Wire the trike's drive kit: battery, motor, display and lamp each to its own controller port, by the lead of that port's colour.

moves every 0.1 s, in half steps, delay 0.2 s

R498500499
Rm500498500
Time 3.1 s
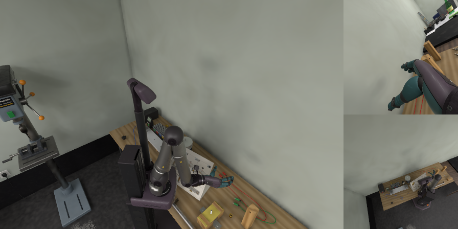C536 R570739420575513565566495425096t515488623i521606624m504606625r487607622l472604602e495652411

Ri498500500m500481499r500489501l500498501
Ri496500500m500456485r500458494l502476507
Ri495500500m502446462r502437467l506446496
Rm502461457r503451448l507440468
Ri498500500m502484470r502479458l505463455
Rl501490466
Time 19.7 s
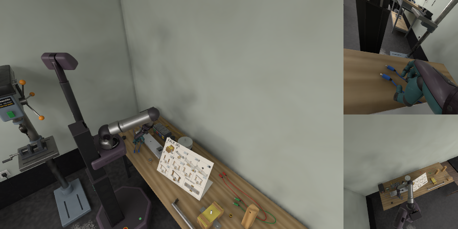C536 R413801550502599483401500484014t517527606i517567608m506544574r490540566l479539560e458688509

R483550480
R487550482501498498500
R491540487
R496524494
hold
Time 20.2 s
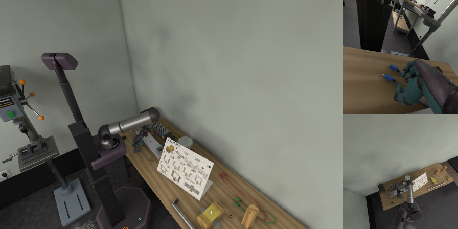C536 R411807548503598482401500483014t517527606i517567608m506544574r490540566l479539560e459693512

hold
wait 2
R499500497
R499504497
R499508497
R498512499
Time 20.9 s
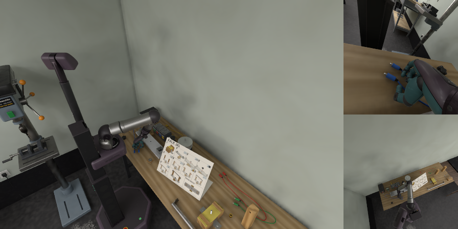C536 R410812547504598483402500482014t517527606i517567608m506544574r490540566l479539560e459695513

R498512499
R498512499
R499512497
R499512497
R499512497
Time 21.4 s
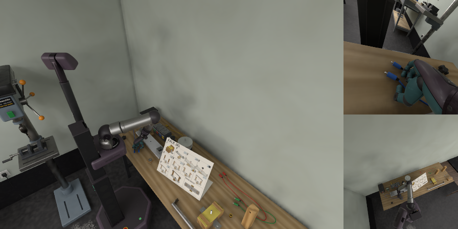C536 R410814547504598483402500482014t517527606i517567608m506544574r490540566l479539560e459696513

R501498498
hold
hold
hold
hold
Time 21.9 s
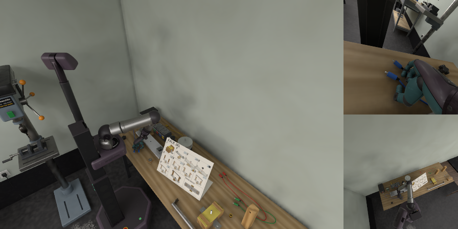C536 R410814547503598483402500482014t517527606i517567608m506544574r490540566l479539560e459697513

hold
R498500499
R500500496i499499500
R501498489
R503496481
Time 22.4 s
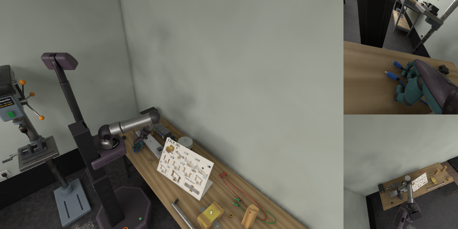C536 R410814547503598483402500482014t517527606i517567608m506544574r490540566l479539560e459697513

R503496472
R503498468502502501500
R503500468
R504502473
R503504481i500499499
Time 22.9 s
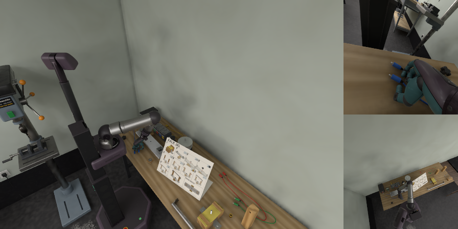C536 R411814543503598483401500483014t517527606i517567608m506544574r490540566l479539560e460696511

R501506489
R500504496
hold
hold
R499500497t500505500i500496500
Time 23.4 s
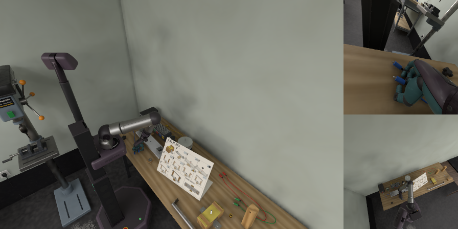C536 R411814540503599483401500483013t517527606i517566607m506544574r490540566l479539560e461695508

R499498497
Ri500496500
Rt500502500i500495500
R500498500
Rt500502500i500495500
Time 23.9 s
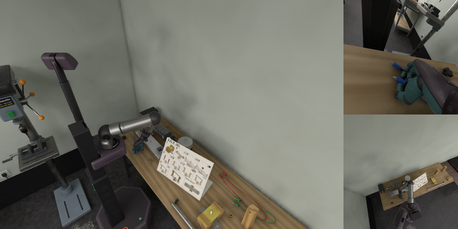C536 R411814540503599483401500483007t517531606i518564608m506544574r490540566l479539560e461695508

Rt500502500i500495500
Rt500503500i500495500
Rt501503498i501495497r500500499
Rt502512493i503487492m500500497r500500497l500500498
Rt503521487i505480486l501500497
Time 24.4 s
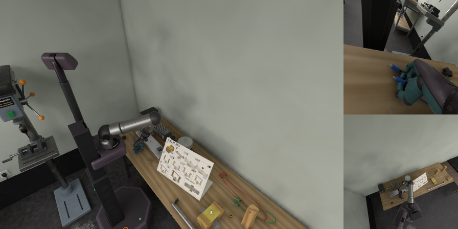C536 R411814540503599483401500483003t517533607i518559609m506544574r490540566l479539560e460695508

R499500497t503522486i504479485m500500497r500500497
Ri502480486m500500497r500500497l501501497
Rm500500497r500500497
Ri505479486m500500497r500500497l500500498
Rt503522486m500500497r500500497l500500498
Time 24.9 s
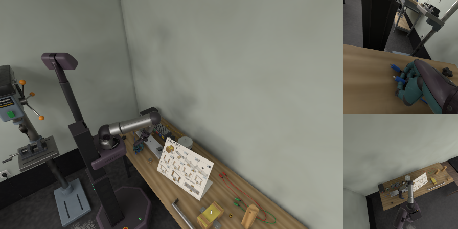C536 R411814540503599483401500483000t518536605i519557607m506544570r490540562l479540556e460695508

hold
Ri505478485m500500497r500501498l500501498
R498498499
R498492499m500500497r500501498l500501498
R498482499
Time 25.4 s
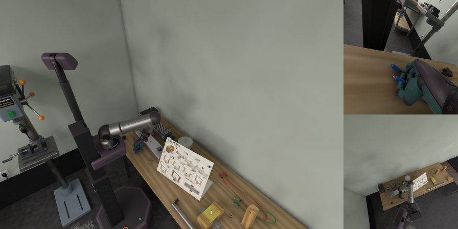C536 R411814540503599483401500483000t518536606i518557608m506544565r490540558l478541553e461695508

R500466500499500497500
R500452500497496496500m500501499r499502499
R500450504498490490500
R500458509496482485500
R498472513497474479500
